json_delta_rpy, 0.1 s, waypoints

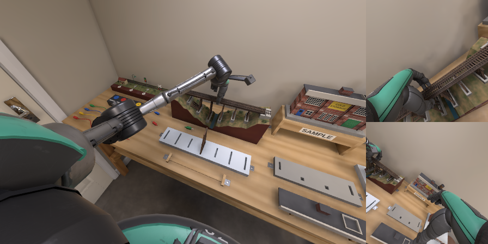R 392 -306 1268, 0 0 -100, 100 0 0, 96, tips 15 -12 123, 21 106 124, 4 106 125, -13 107 122, -28 104 102. L 624 91 1038, 1 3 -100, -100 0 -1, 30, tips 15 -25 125, 23 -69 126, 7 -70 125, -10 -42 56, -22 -42 52. Base. Head 24 46. Camera 82 33 1438, 62 28 -73, 41 -91 -1

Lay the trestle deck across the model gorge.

{"right": {"position": {"x": 0.0, "y": -0.1, "z": 0.1}}, "left": {"rotation": {"roll": 0.5, "pitch": -0.1, "yaw": 0.0}, "grip": 0.16, "thumb": {"thumb_x": 0.0, "thumb_y": 1.0, "thumb_z": 0.0}, "index": {"index_x": 0.0, "index_y": 1.0, "index_z": 0.0}, "middle": {"middle_x": 0.0, "middle_y": 1.0, "middle_z": 0.0}, "ring": {"ring_x": -0.2, "ring_y": -0.2, "ring_z": -0.4}, "little": {"little_x": 0.4, "little_y": 0.0, "little_z": 0.1}}, "base": {"forward": 0.0, "left": -0.5, "turn_left": 0.0}, "head": {"pan": -0.5, "tilt": 0.0}}
